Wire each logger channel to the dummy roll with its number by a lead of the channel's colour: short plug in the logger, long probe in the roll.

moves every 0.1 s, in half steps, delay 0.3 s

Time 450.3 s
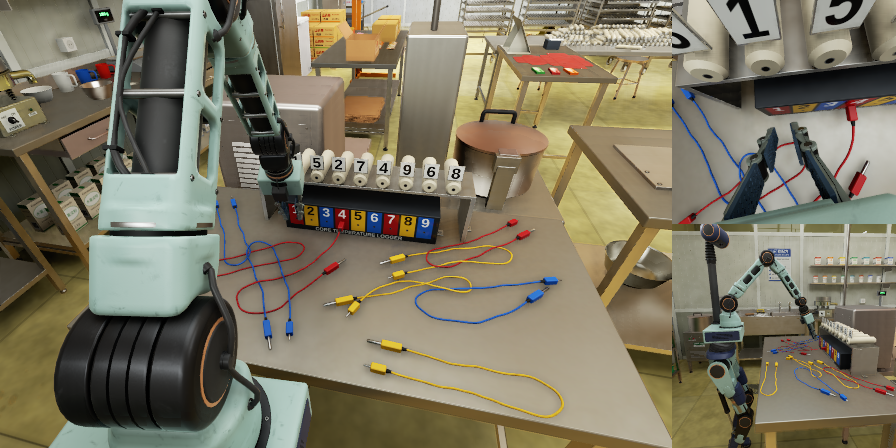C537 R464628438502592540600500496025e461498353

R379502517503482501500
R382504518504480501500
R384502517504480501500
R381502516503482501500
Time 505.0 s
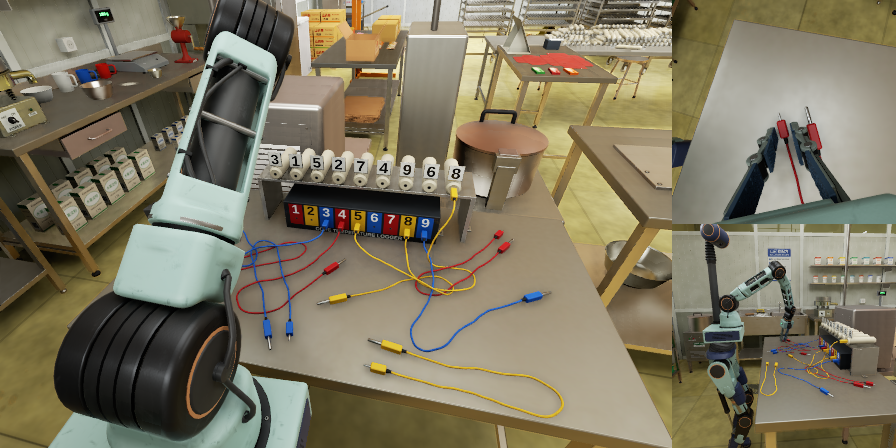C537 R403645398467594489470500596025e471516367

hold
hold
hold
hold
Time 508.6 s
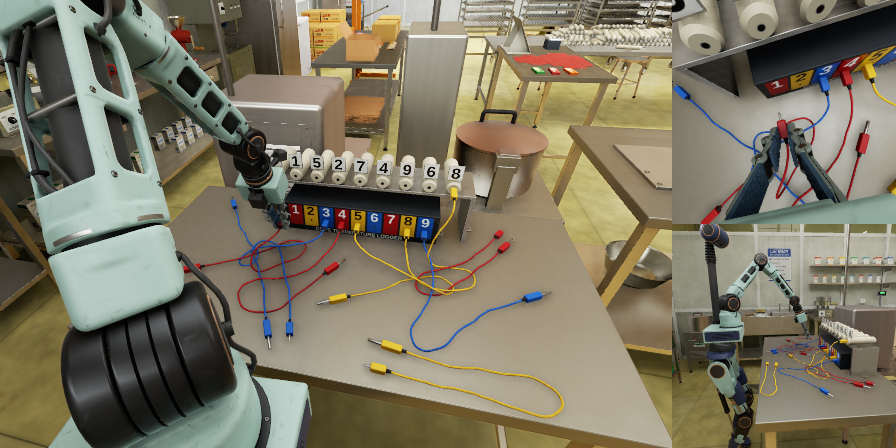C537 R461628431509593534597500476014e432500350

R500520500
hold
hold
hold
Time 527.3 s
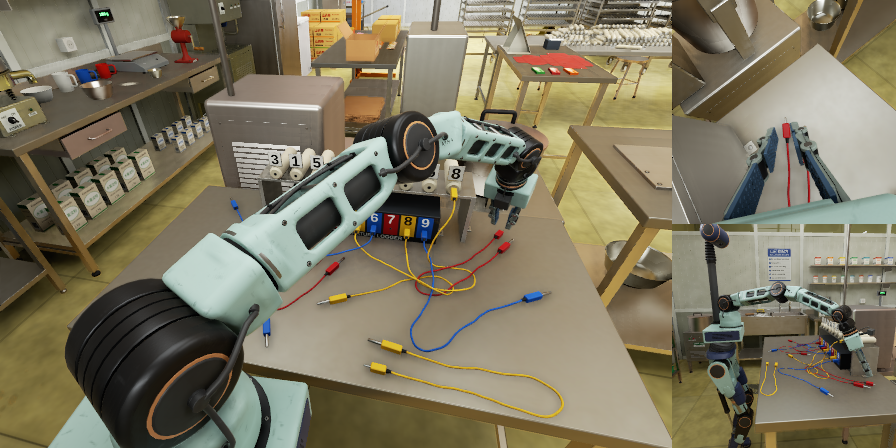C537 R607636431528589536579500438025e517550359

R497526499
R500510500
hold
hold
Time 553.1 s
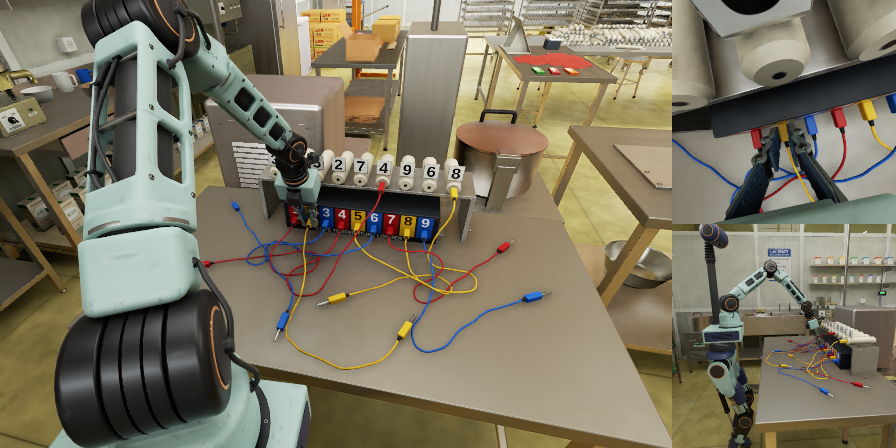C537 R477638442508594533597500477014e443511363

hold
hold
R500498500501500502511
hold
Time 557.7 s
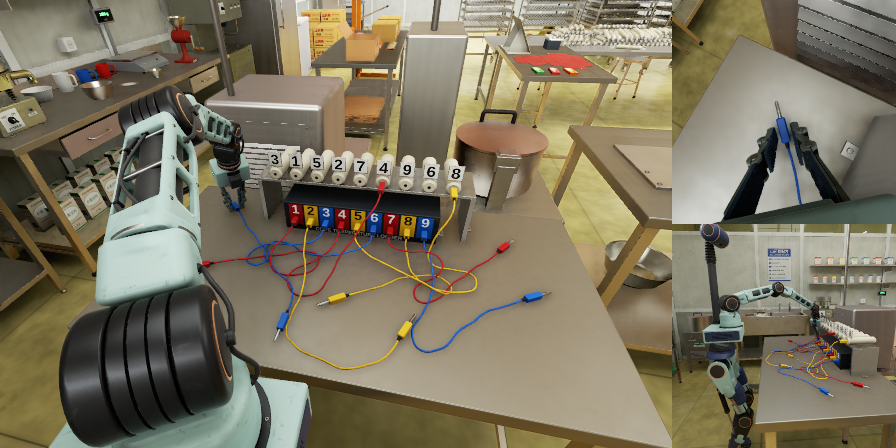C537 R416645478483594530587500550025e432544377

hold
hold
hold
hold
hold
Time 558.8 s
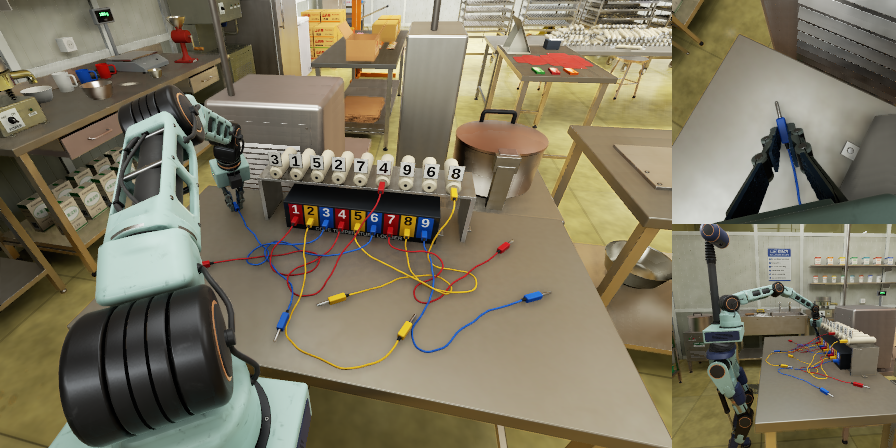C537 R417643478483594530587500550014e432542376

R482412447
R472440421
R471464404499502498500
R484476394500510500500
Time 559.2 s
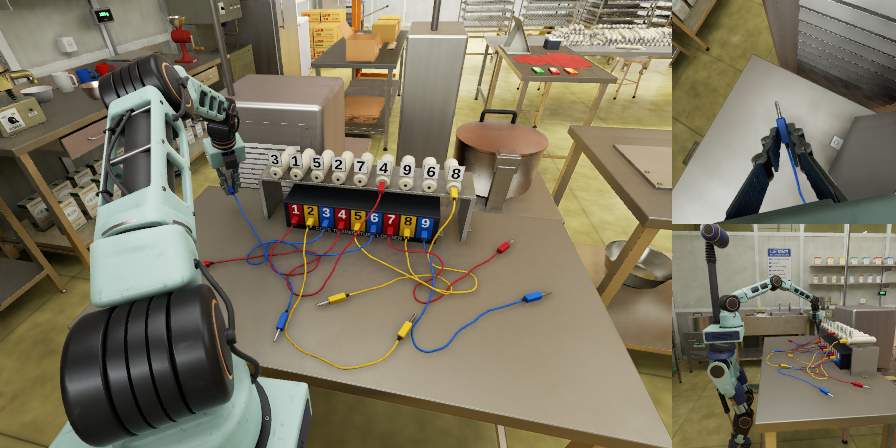C537 R416627475482594530587500550014e431530372

R507474394498520501500
R545468414498532501500
R575464435497544499500
R597462455497550499500e493460447
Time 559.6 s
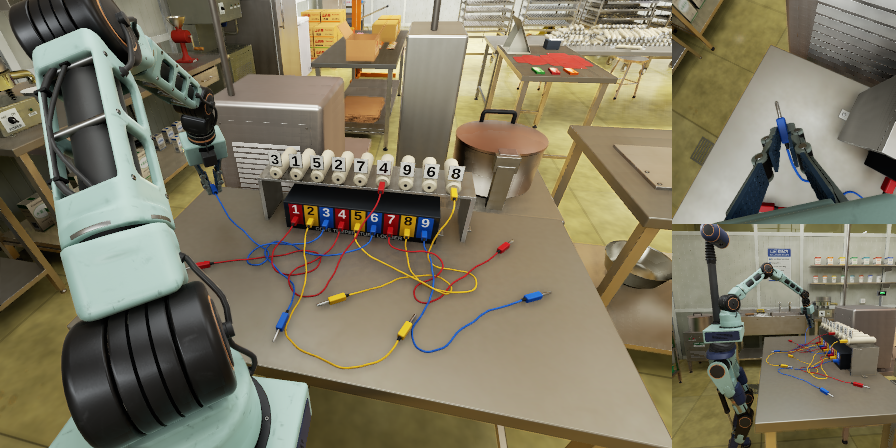C537 R410616453484593533589500545014e426505353

R605462467499552498500e494472456
R609464473500552500500e496478463
R606466476499550498500e495484472
R589480496499542498500e492498496
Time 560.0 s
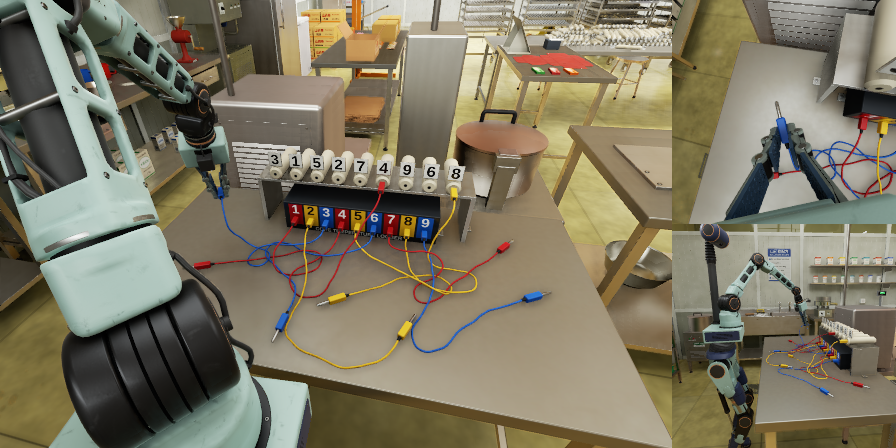C537 R427609439494593536599501515014e426494340

R573498516499532498500e491516518
R545514529499518498500
R520518529
R506510517
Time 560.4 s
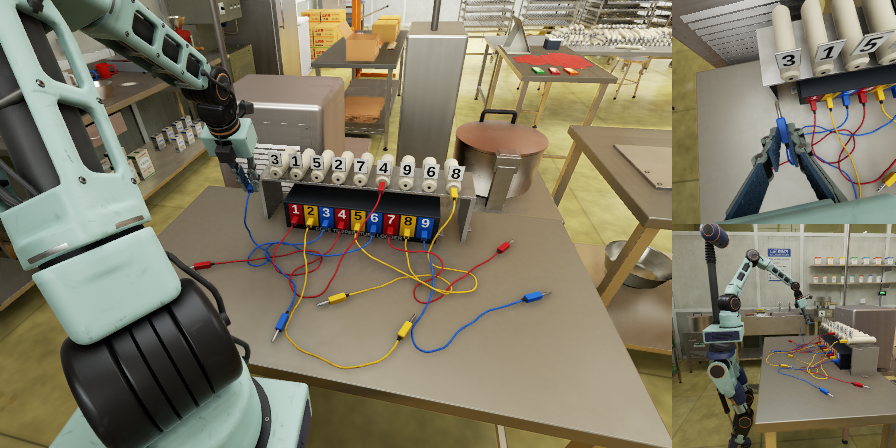C537 R445603435505593536599501484014e426492337

hold
R500500500
hold
R501500502
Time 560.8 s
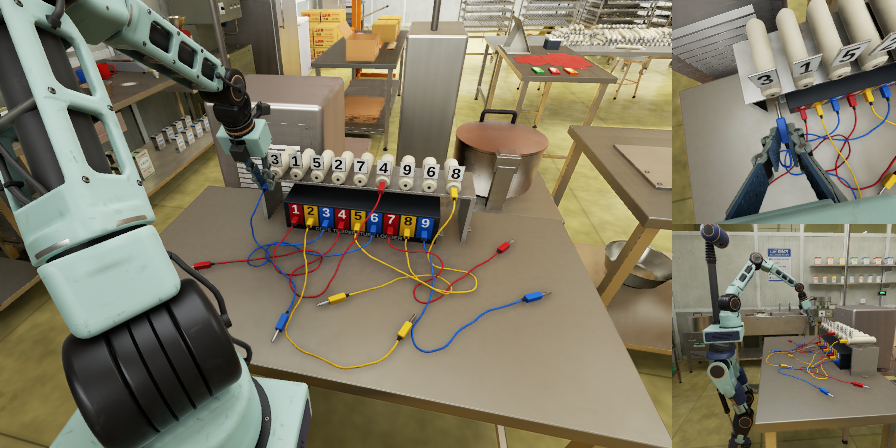C537 R451606440508593535597500476014e425497343

R501502508
R498504513498500501500
R499502515
R502500512
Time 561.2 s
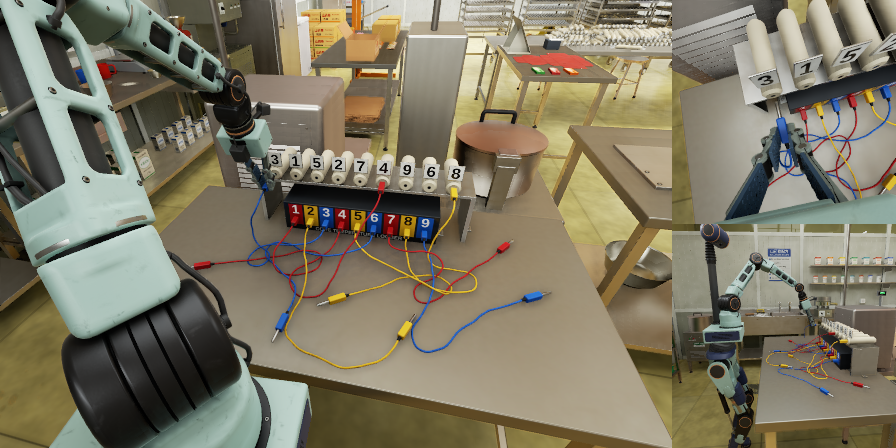C537 R451606441508593535597500476014e425497343

R504500513
R503500516
R504500520
R506500523502500499500
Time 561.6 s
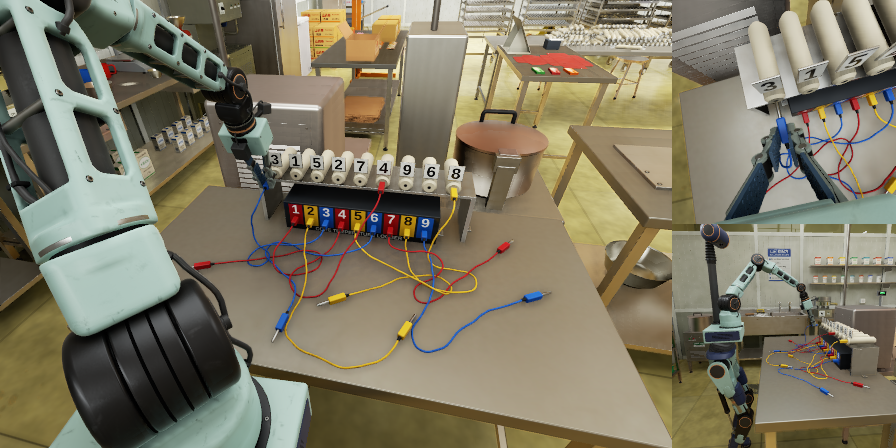C537 R451606443508594534597500476014e425499345

R507500527
R508500531504500499500
R509500535
R511500539506500500500
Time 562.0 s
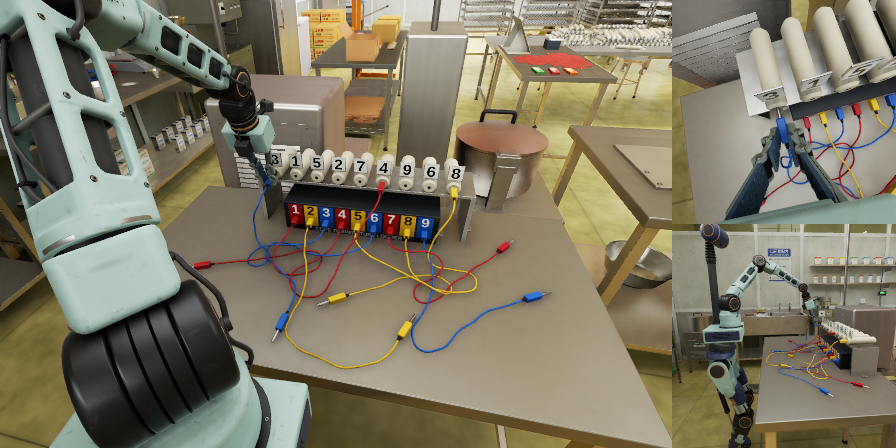C537 R452606447508594534597500476014e426501348

R509500535
R509500535
R511500539509500497500
hold
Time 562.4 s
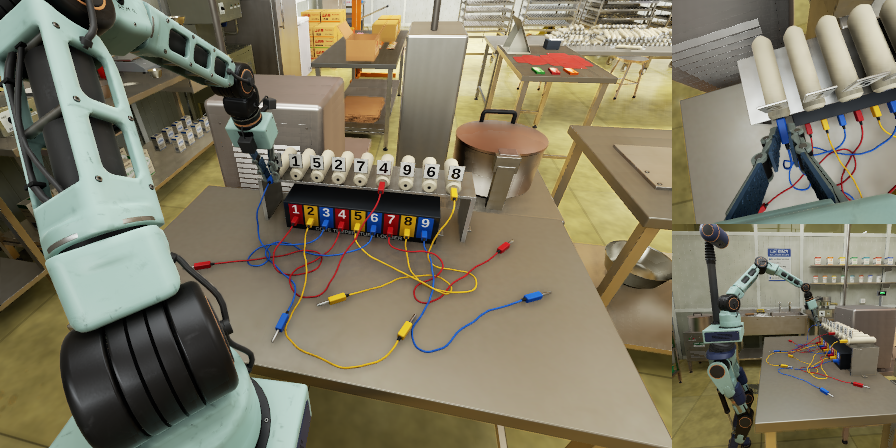C537 R453606451507594533597500477014e427504352

R507500527508500499500
R503502509
R501502502502502499500
R498502494
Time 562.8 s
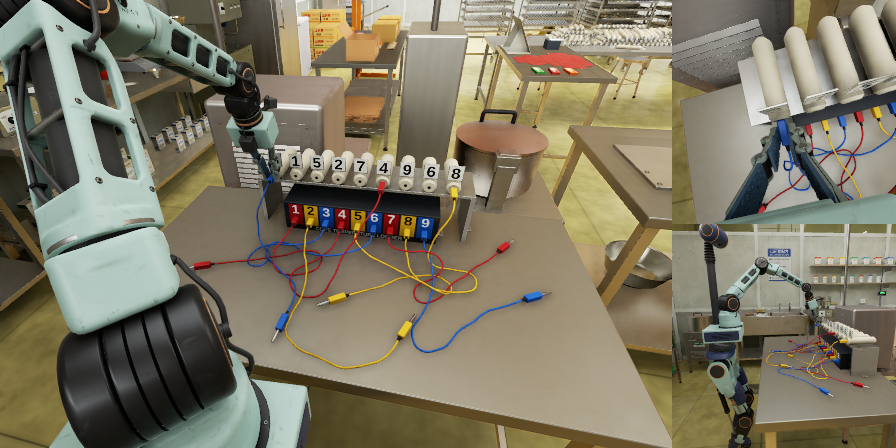C537 R454606452508593535597500477015e427504352

hold
hold
R500500500500500500500
hold
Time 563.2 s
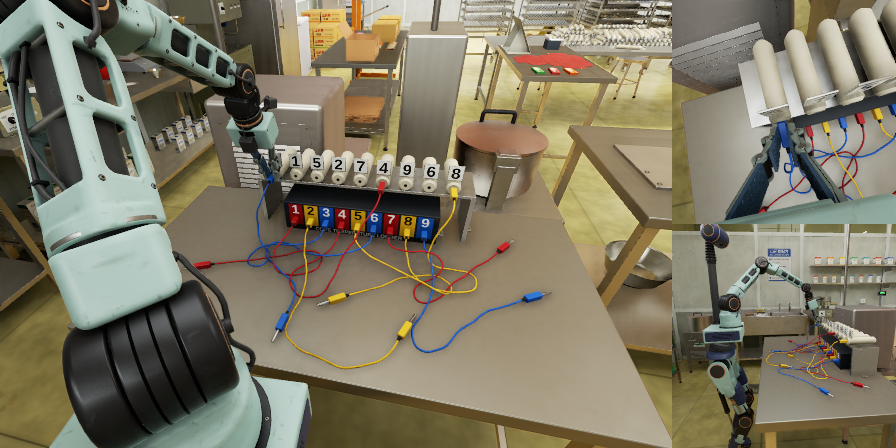C537 R454606452508593535597500476014e427503351

hold
hold
R499500496500500500511
R497500492498500501500
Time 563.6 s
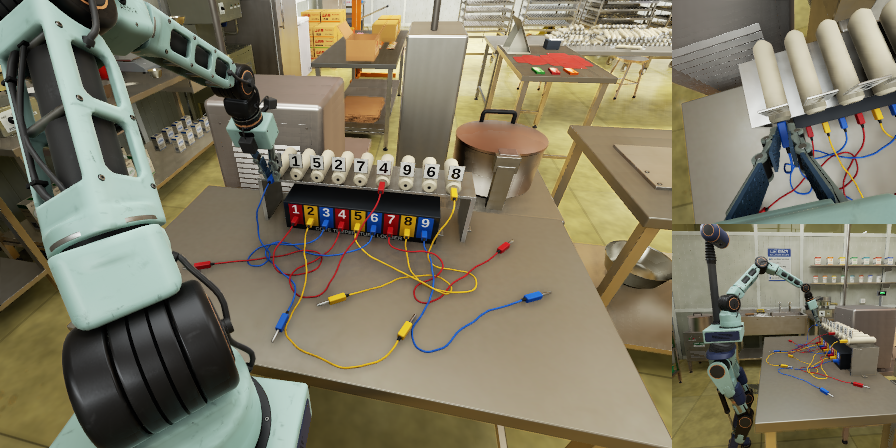C537 R454606452508593535597500476014e427503351

hold
hold
hold
hold
hold
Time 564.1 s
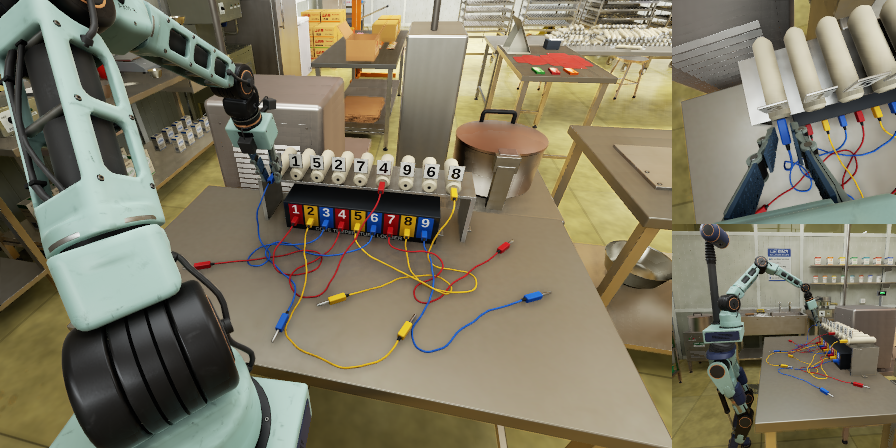C537 R453606451508593535597500476025e427503351

hold
hold
R503502501
hold
R500500500
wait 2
R499486492
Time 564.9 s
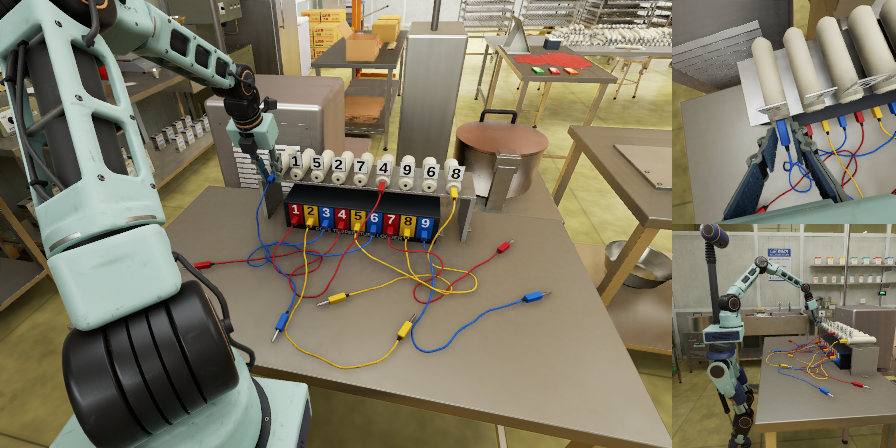C537 R454606451508593535597500476025e427503351

R495470478
R488464449
R486472425499496498500
R499490408499478498500
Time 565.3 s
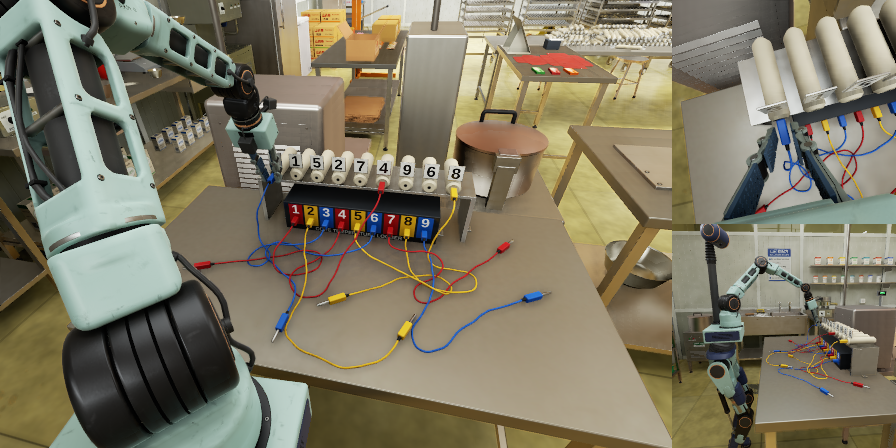C537 R453604450508593535597500476025e427500348

R521510405498458501500
R545526418498442501500
R554534434498432501500e597472489
R560536438496426499500
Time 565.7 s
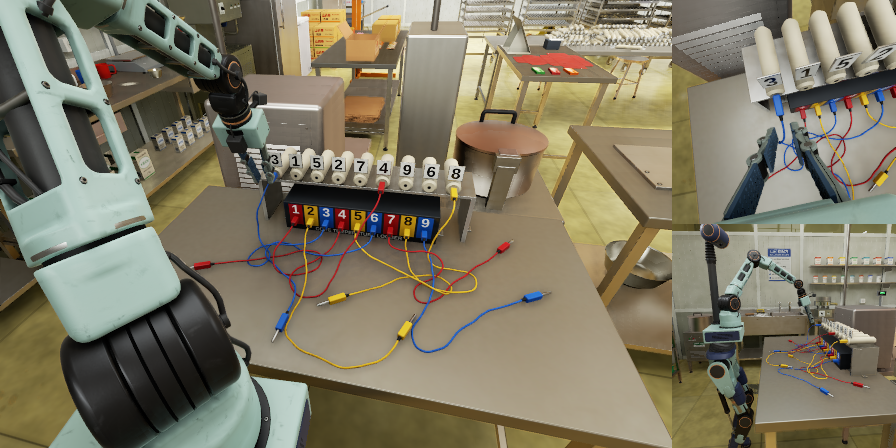C537 R452600433505593536599499488025e434488334

R560536438496422499500
R559536436498420501500
R563536435498420501500
R563536437498422501500e556518528
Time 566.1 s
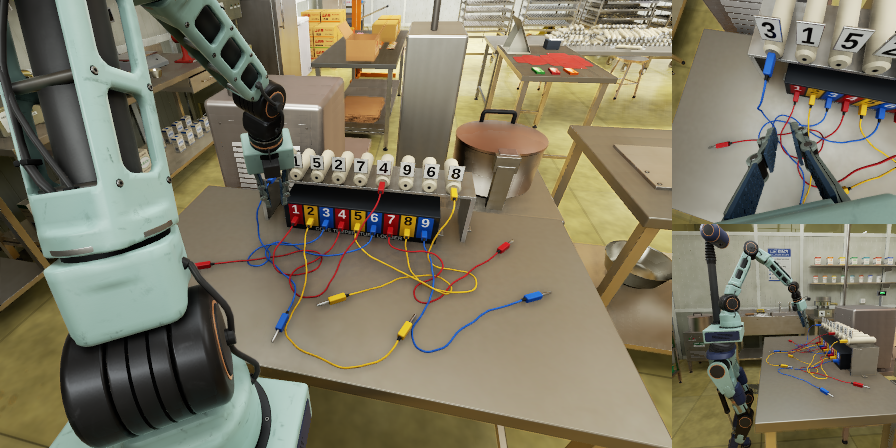C537 R463607418487594533593499537025e454484333

R563538435497420499500
R562536438499422498500
R563536435500422500500
R563536437498422501500
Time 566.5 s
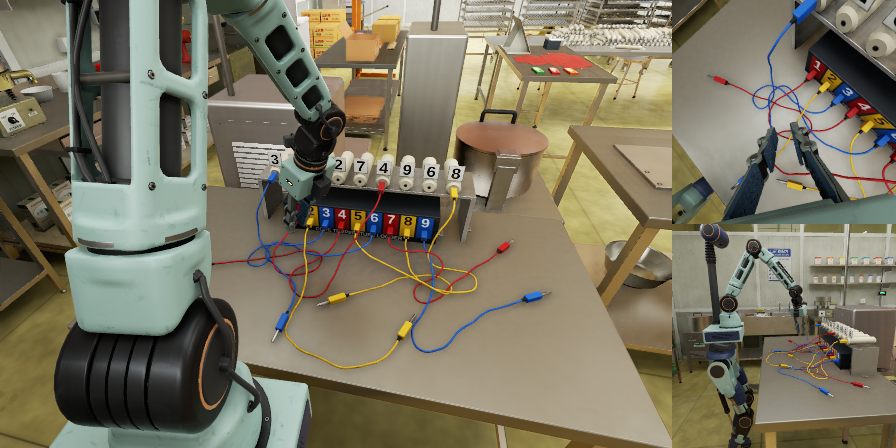C537 R476615404471594520556500583025e467487338

R562536438497422499500
R553536445499432498500
R543536452499444498500e524524522
R529536472499464498500e514522523
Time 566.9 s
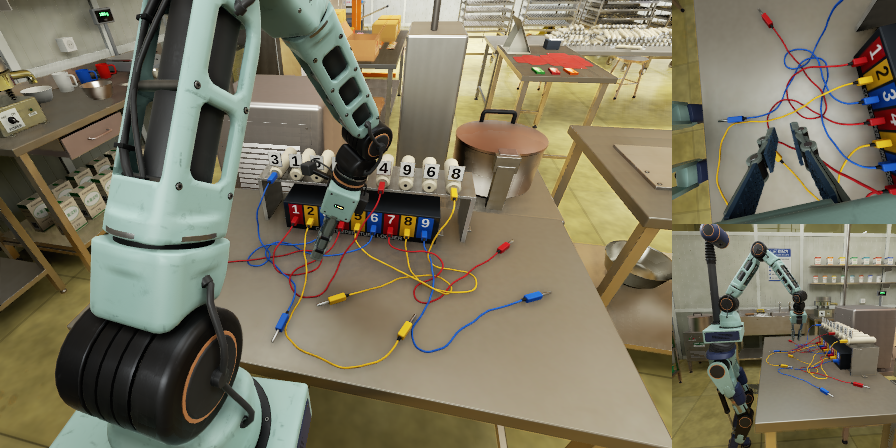C537 R488622392465594503508500600025e476492343

R513534487499484498500e511520520
R503522497500496500500e506512511
hold
R500500500
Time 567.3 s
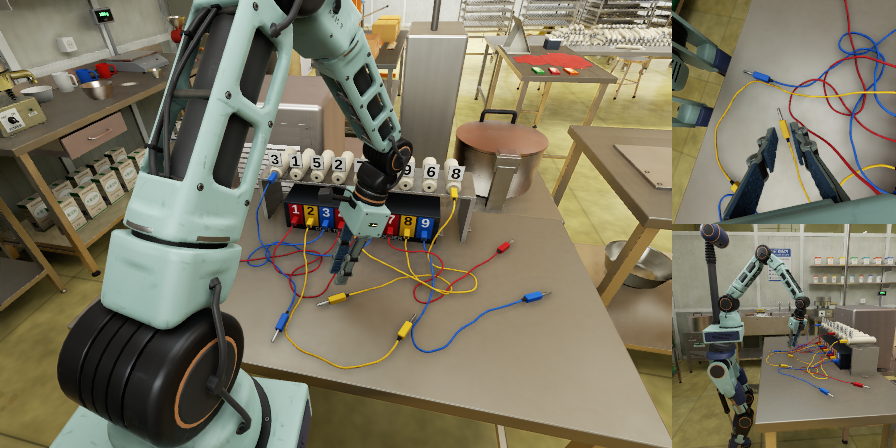C537 R497630382468594489466500594025e483498348

R500500500
R500502500
R498518501
R498536501499500498500e516518511
R498550501e528524514
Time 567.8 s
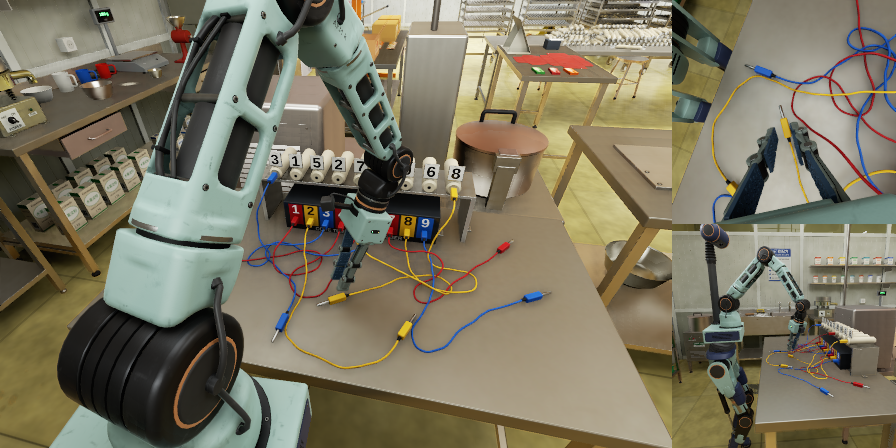C537 R498632382468594488466500594025e484499349

R498554501e533528512
R497544499e530524509
R500528500e522516503
R501512502502500499500
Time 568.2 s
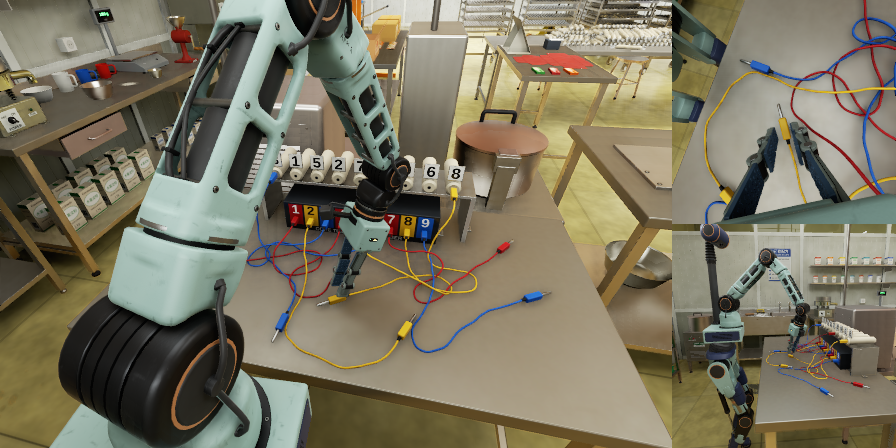C537 R497641382468594488466501594025e489504352

R502506499502500499475
hold
hold
hold
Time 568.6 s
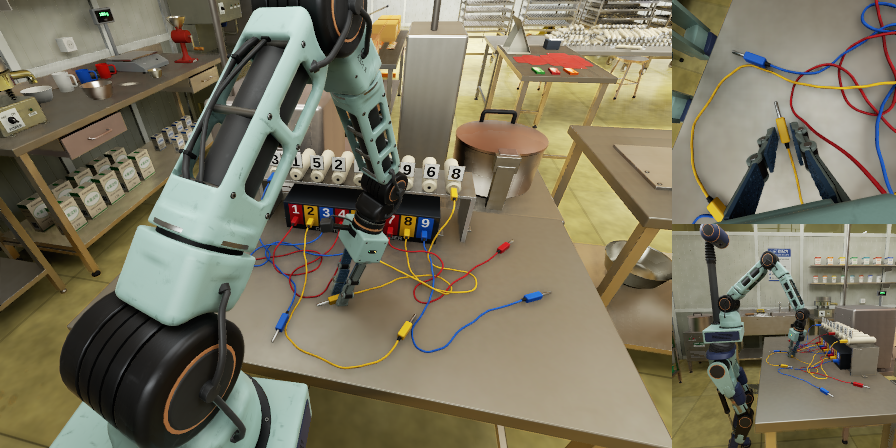C537 R497645382468594489466500594025e492506352

hold
hold
hold
hold
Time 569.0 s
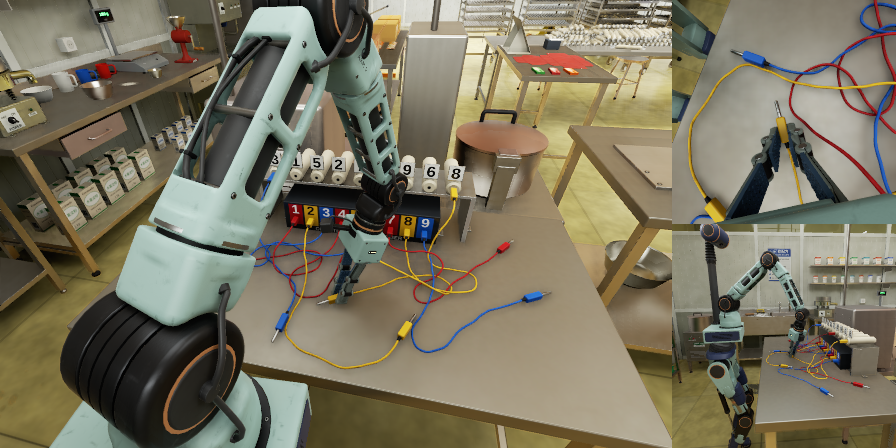C537 R497645382468594489466499594014e492506352

R501486497
R501464497
R498430501498500501500
R497406505498504501500
R493394517498522501500
R486404528498542501500
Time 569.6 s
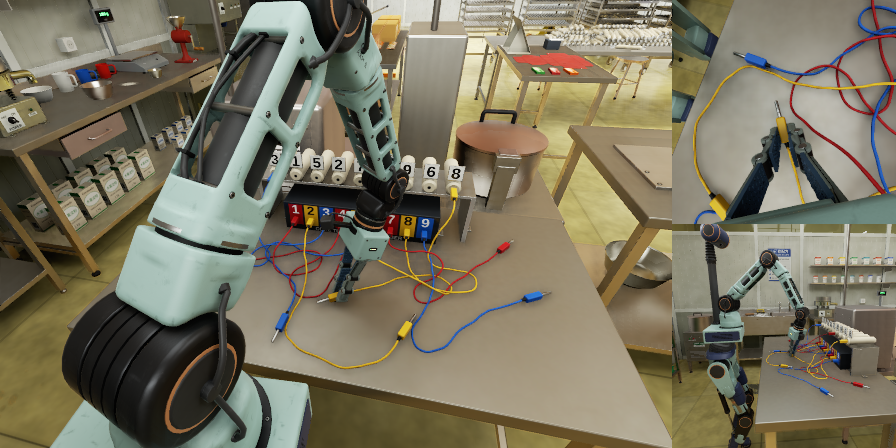C537 R497640382469594489466500594014e489501348

R478428543500562500500
R473458553500574500500
R473474557500578500500e467482488
R475476559500578500500e462482487
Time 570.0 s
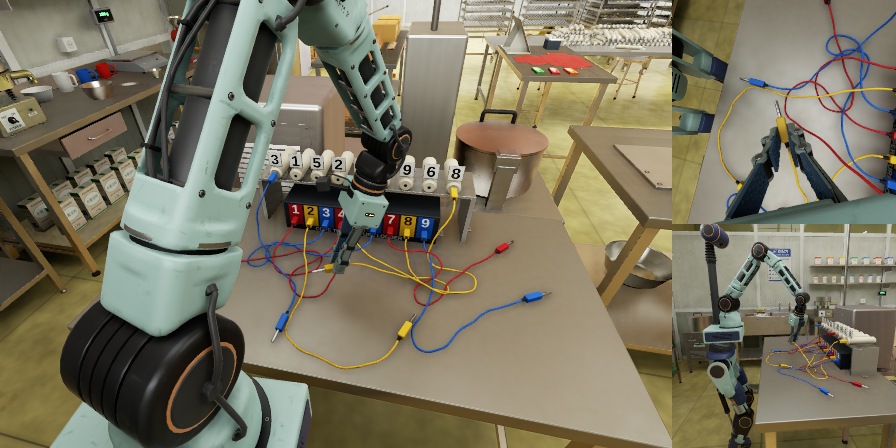C537 R496621385467594493482501598014e483493340

R474476555502580499500e463482483
R474476557502582499500e460480480
R474476555502580499500e457484485
R474476557500580500500
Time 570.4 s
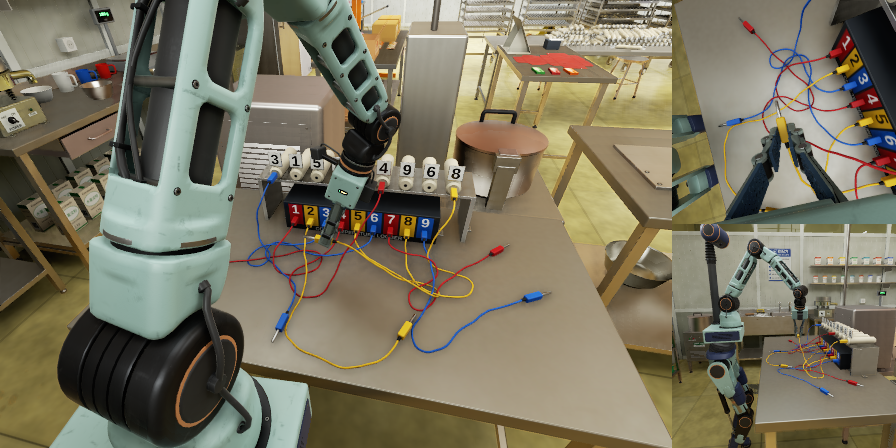C537 R490613399470594514544501590014e474487335

R474476557502580499500
R476476556502580499500
R474474555502580499500
R475476559502580499500
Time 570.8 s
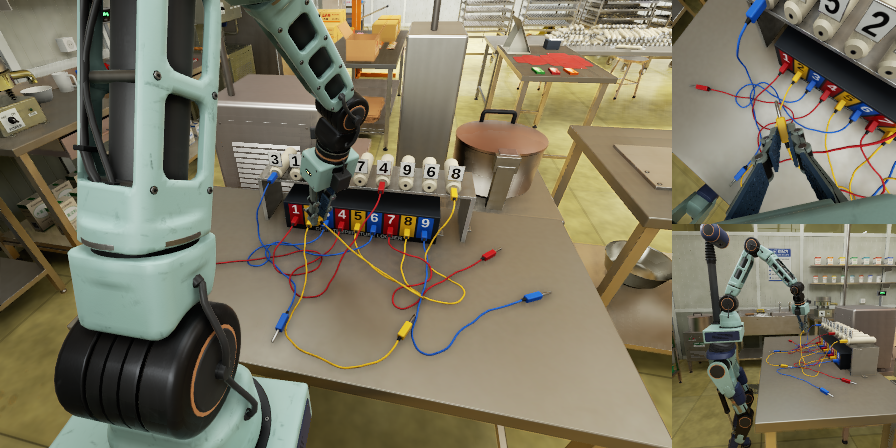C537 R484608411483594529587501549014e464484332

R483490563502566499500
R492506564502548499500
R500518552500526500500
R506520536500510500500
